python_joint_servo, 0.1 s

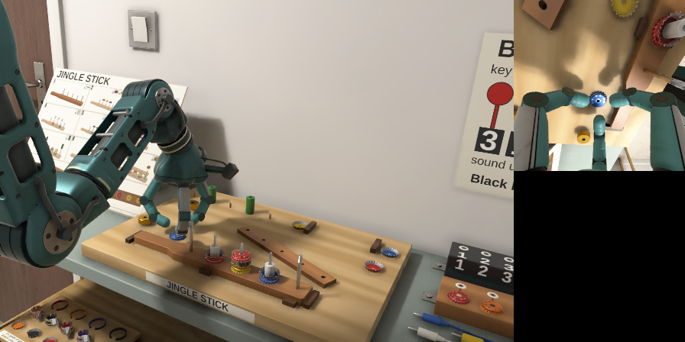R joints -7 7 117 -14 -92 -165, 434 15 42, -12 -4 -99, -97 23 11, 34, tips 0 -25 136, 22 12 137, -22 13 137. Torso joints 682. Base. Camera -133 -460 414, 82 46 -33, 50 -86 5
arm.servo_j([-0.128, 0.126, 2.034, -0.245, -1.611, -2.886])
arm.gripper.move(0.034)
arm.move_thumb(0.000, -0.025, 0.136)
arm.move_index(0.022, 0.012, 0.137)
arm.move_middle(-0.022, 0.013, 0.137)
torso.move(0.682)
base.move(0.000, 0.000, 0.000)

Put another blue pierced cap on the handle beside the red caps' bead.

arm.servo_j([-0.129, 0.112, 2.006, -0.245, -1.570, -2.876])
arm.move_thumb(0.000, -0.025, 0.137)
arm.move_index(0.022, 0.013, 0.137)
